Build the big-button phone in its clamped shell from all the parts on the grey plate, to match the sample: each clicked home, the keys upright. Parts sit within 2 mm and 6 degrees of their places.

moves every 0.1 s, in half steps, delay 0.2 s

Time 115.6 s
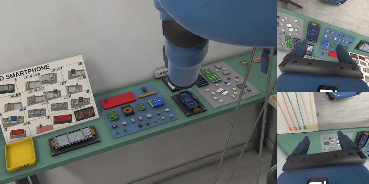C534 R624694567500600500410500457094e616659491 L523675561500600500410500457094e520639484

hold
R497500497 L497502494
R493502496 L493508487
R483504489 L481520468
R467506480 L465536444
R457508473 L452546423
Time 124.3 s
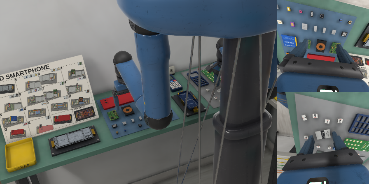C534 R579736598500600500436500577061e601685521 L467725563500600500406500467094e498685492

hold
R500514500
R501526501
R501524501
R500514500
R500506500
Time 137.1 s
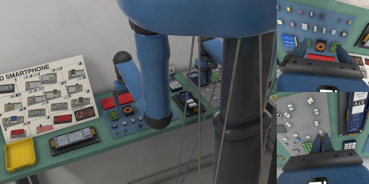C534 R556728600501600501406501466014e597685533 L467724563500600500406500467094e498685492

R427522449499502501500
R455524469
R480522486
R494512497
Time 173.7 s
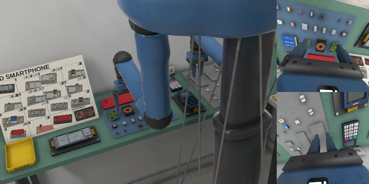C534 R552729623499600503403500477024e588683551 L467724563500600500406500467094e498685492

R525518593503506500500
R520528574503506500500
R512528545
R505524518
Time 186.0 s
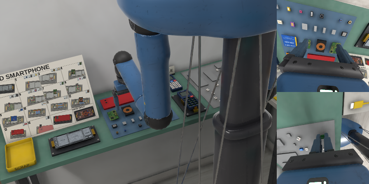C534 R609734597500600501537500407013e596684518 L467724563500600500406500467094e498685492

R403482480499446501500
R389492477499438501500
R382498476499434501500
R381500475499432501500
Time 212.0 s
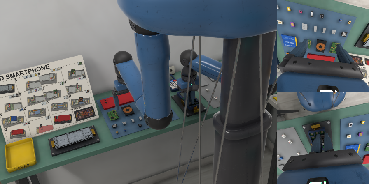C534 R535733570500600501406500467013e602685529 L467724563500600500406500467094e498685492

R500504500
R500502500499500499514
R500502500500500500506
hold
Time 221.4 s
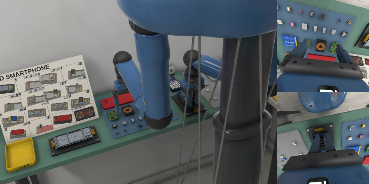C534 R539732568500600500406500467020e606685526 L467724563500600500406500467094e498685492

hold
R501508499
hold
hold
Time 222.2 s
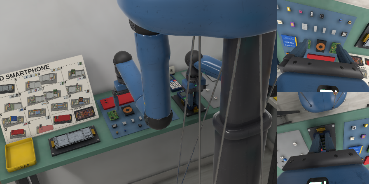C534 R540733568499600500406500467020e607685526 L467725563500600500406500467094e498685492

R556484534500534500500
R580492546500548500500
R593496553501556499500
R598498557501560499500
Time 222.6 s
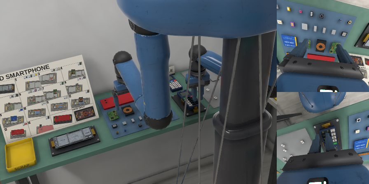C534 R547729572500600500402500481020e608684523 L467724563500600500406500467094e498685492

R598500560501560499500
R596500559501560499500
R596504559501560499500
R598510557500558497500
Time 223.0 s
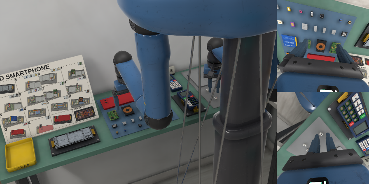C534 R568728585499600500403499525024e607684516 L467724563500600500406500467094e498685492

R586520552500550497500
R569528541501542499500
R542530526503526497500
R519526512503512497500
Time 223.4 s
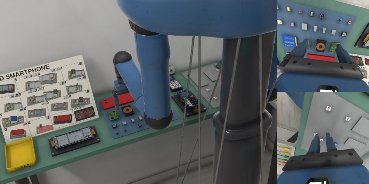C534 R588731597499600499422500563024e600685519 L467724563500600500406500467094e498685492

R506514503
hold
R500500500
hold
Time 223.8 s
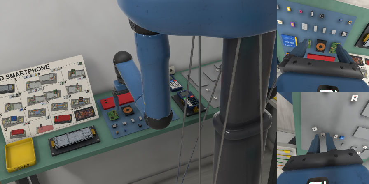C534 R594736600500600500431500573024e599685521 L467724563500600500406500467094e498685492

hold
R499510501
R499520501
R500520500
R500514500
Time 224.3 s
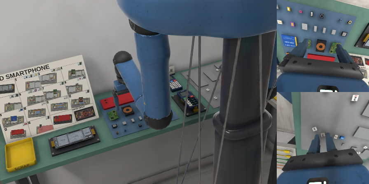C534 R594737600500600500431500573024e599685521 L467724563500600500406500467094e498685492

R500506500
hold
R501500499500500500485
hold
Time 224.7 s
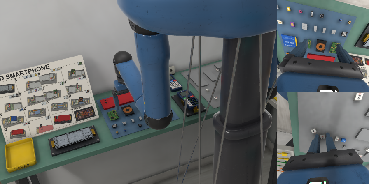C534 R594740601500600501431500573024e599685521 L467724563500600500406500467094e498685492

R500500500
hold
hold
R500500500500500500494
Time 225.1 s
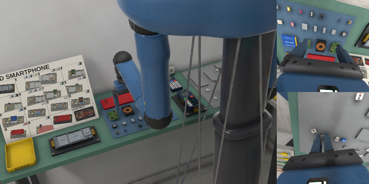C534 R594740600500600500431500573013e599685520 L467724563500600500406500467094e498685492

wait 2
R499480499
R496458499
R483452495500490500500
R463456487497476500500
R431468473497456500500
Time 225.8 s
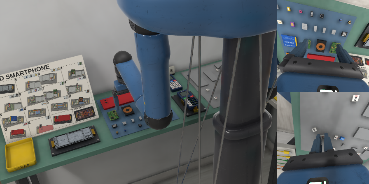C534 R593736600500600501431500573013e599685520 L467724563500600500406500467094e498685492

R403482463500440500500
R387492456500430500500
R383498455499426501500
R380502455499426504500
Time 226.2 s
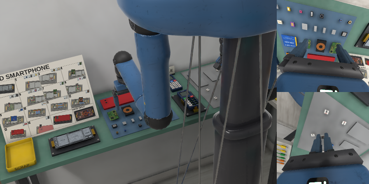C534 R579729595501600500412501548013e602685520 L467724563500600500406500467094e498685492

R382504456497426503500
R396506461499436501500
R416508469499448501500
R449510481499468501500
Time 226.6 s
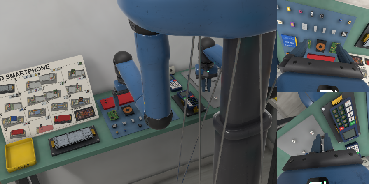C534 R553729585501600500400501493013e604685525 L467724563500600500406500467094e498685492

R479508491499486501500
R493504496
hold
R499500501
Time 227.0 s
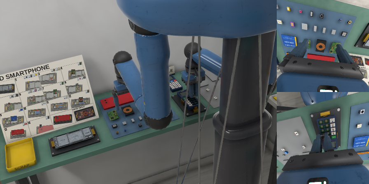C534 R541731580501600500405501467013e601685529 L467725563500600500406500467094e498685492

hold
hold
hold
R501504499500498500500
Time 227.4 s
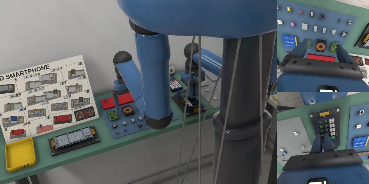C534 R541731580500600500406500467013e600685529 L467724563500600500406500467094e498685492

R501510499
R500510500
R500508500
R500508500
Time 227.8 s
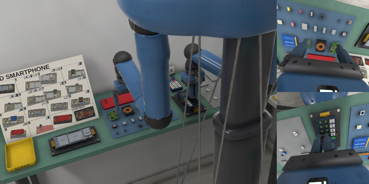C534 R541732580500600500406500466013e601685529 L467724563500600500406500467094e498685492

R500510500
R500508500
hold
hold
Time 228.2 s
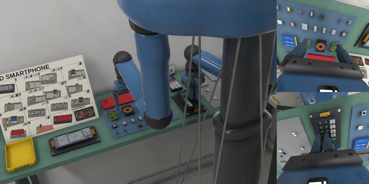C534 R541733580500600500406500466013e601685529 L467724563500600500406500467094e498685492

R500504500
R500502500500500500514
R500502500500500500506
hold
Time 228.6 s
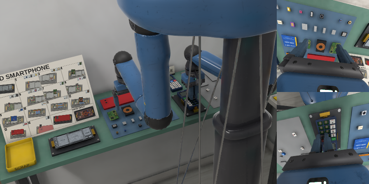C534 R541733580500600500406500466013e601685529 L467724563500600500406500467094e498685492

hold
R500498500
hold
R500498500
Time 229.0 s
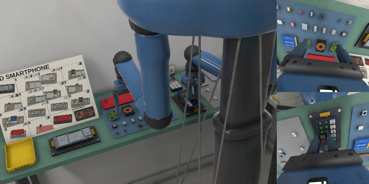C534 R541734580500600500406500466027e601685529 L467724563500600500406500467094e498685492

R500494500
R501490501
R513494504
R524500507
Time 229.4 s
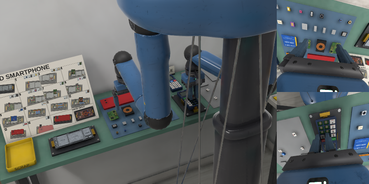C534 R541733580500600500406500466019e601685529 L467724563500600500406500467094e498685492

R520508505
R507514501
R500512500
hold
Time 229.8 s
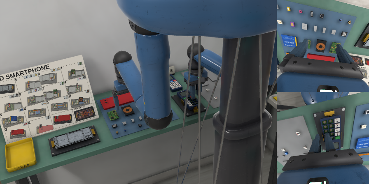C534 R544733581500600500406500466019e602685527 L467724563500600500406500467094e498685492

hold
hold
R500498500
R503486500
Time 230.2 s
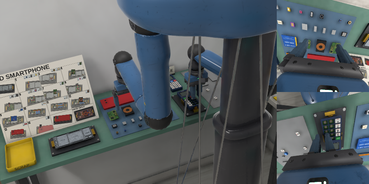C534 R544733581500600500406500466019e602685527 L467724563500600500406500467094e498685492

R516476504500496500500
R534476505500494500500
R561486508500488500500
R584500514500484500500
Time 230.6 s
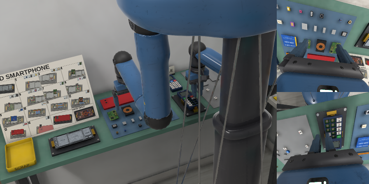C534 R547730582500600500406500465019e603685527 L467725563500600500406500467094e498685492

R587516514500484500500
R572528511501486499500
R545532507501490499500
R520530505
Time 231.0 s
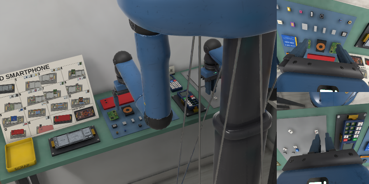C534 R564731584499600500411499455019e606684519 L467724563500600500406500467094e498685492

R506518503
hold
hold
hold
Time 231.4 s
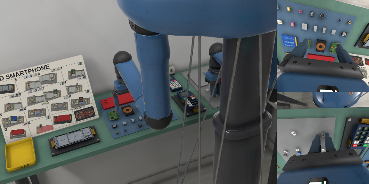C534 R568736585500600500412500452019e607684516 L467724563500600500406500467094e498685492

hold
R500510500500498500500
R500520500
R500518500
R500512500
R500508500
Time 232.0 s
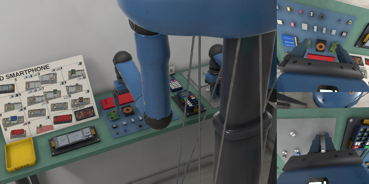C534 R568739585500600500413500451019e607684516 L467724563500600500406500467094e498685492

hold
hold
R500498500500500500489
hold
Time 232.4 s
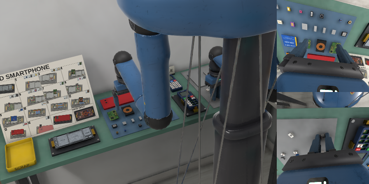C534 R568740585500600500413500451019e607684516 L467724563500600500406500467094e498685492

hold
hold
hold
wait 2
R500500500500500500497
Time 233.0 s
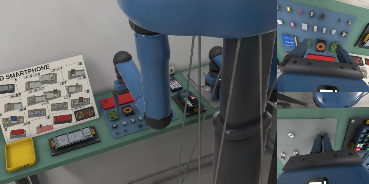C534 R568740585500600500413500451011e607684516 L467724563500600500406500467094e498685492

R500500500500500500497
R500500500500500500497
R500500500500500500497
R499496499500500500497
R499480499500500500497
R499462499500502500497
R494454497500512500497
R486454495500528500497
R473468491500552500497
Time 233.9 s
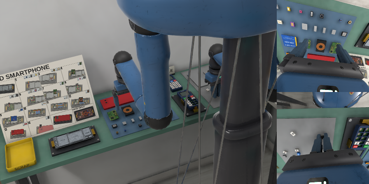C534 R568736585500600500412500452011e607684516 L467724563500600500406500467094e498685492

R462482488500572500497
R457492487499584499500
R456498485499590501500
R454500484499592501500
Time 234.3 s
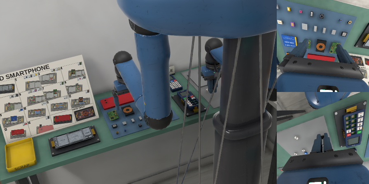C534 R562729583500600501401500487011e607684518 L467724563500600500406500467094e498685492

R453500483500590500500
R452502484500590500500
R454504484500590503500
R460504487500578503500
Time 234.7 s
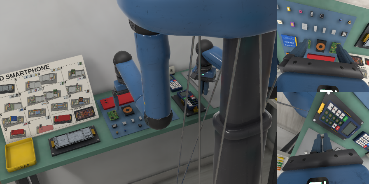C534 R552728580501600500415501553011e606685523 L467724563500600500406500467094e498685492

R469506489500562500500
R481508493500540500500
R491508497500518500500
R499504499499506501497
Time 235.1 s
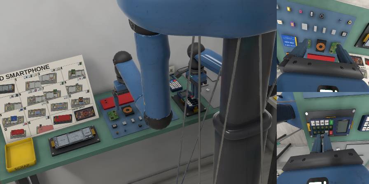C534 R543730577501600500459500591011e603685527 L467724563500600500406500467094e498685492

R500500500499502501497
hold
hold
hold
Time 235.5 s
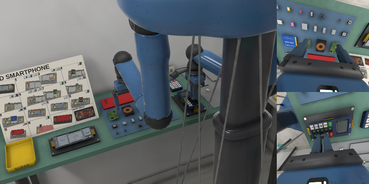C534 R542731576500600499467501594011e603685527 L467724563500600500406500467094e498685492

R500500500
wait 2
R500504500
R500508500
R500510500500498500497
R500510500500500500497
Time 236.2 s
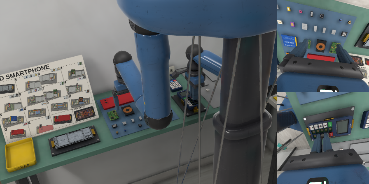C534 R542732576500600499467501594011e603685527 L467724563500600500406500467094e498685492

R500510500
R500510500
R500508500501498501497
R500508500500498500497
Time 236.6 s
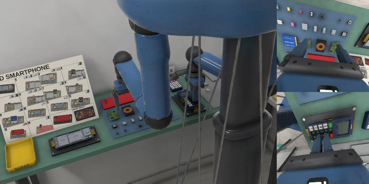C534 R542733576500600500467500594011e603685527 L467724563500600500406500467094e498685492

hold
hold
R500504500
R500502500500500500506
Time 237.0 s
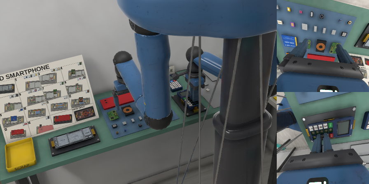C534 R542733576500600500466500594011e604685527 L467724563500600500406500467094e498685492

hold
hold
R500502500
R500500500
R500496500
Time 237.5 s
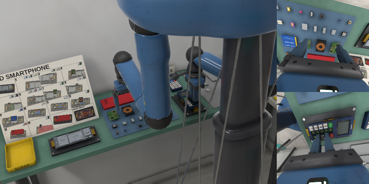C534 R542733576500600500466500594016e604685527 L467724563500600500406500467094e498685492

R499492501
R495492511
R493498521
R496508516
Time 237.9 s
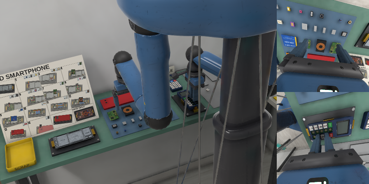C534 R542732577500600500466500594017e603685527 L467724563500600500406500467094e498685492

R499516504
hold
R500508500
hold
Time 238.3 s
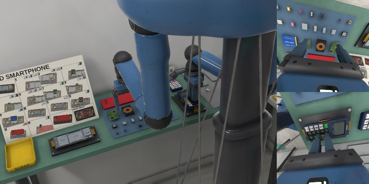C534 R541733579500600500466500594017e601685528 L467724563500600500406500467094e498685492

hold
R500498500
R501488501500498500500
R507478510500486500500
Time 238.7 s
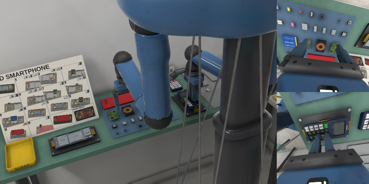C534 R541733579500600500466500594017e601685528 L467724563500600500406500467094e498685492

R516476521500468500507
R528484538500442500500
R538492553500420500500
R545496560500410500500
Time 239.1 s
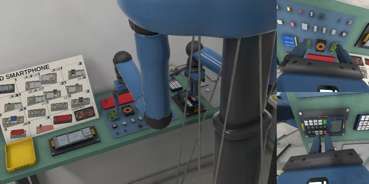C534 R543729583500600500450500587018e601685529 L467724563500600500406500467094e498685492

R547498561501408499500
R545500563501406499500
R545500563501406499500
R547500561501406499500
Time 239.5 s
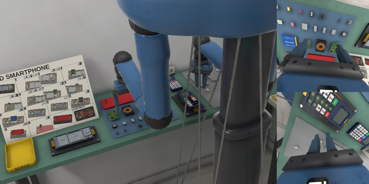C534 R553729596500600500407500536024e598685531 L467724563500600500406500467094e498685492

R547498561501406499500
R547500564500404500500
R547500564500402500500
R548498565501402499500
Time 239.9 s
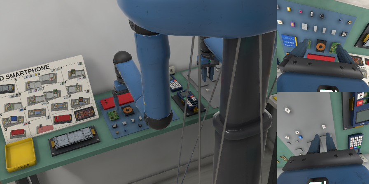C534 R563728610500600500406500465024e595685537 L467724563500600500406500467094e498685492

R548498565501402499500
R548500565501400499500
R550500567501398499500
R550500567501398499500
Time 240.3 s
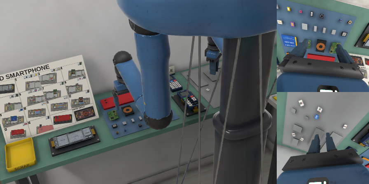C534 R574729625500600499456499410024e594684547 L467724563500600500406500467094e498685492

R551504568501396501500
R548510565501400501500
R542520557501412499500
R532528545501430499500
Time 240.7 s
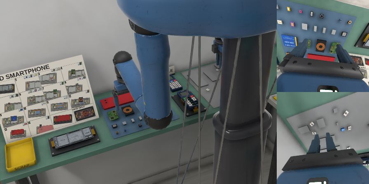C534 R585729640499600499532500405024e594681560 L467724563500600500406500467094e498685492

R519528526501458499500
R507522510503482500500
R501512501
hold
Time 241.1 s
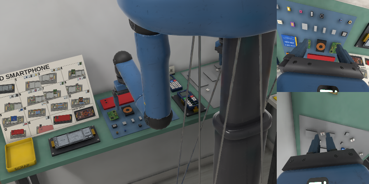C534 R591735648500600499569499428024e596677568 L467724563500600500406500467094e498685492

R500500500500500500500
hold
hold
hold
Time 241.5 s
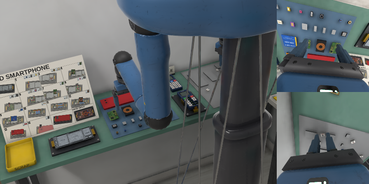C534 R591736648500600500570500429024e596677568 L467724563500600500406500467094e498685492

R500508500500502500500
R500518500
R500518500500502500500
R500514500
R500508500
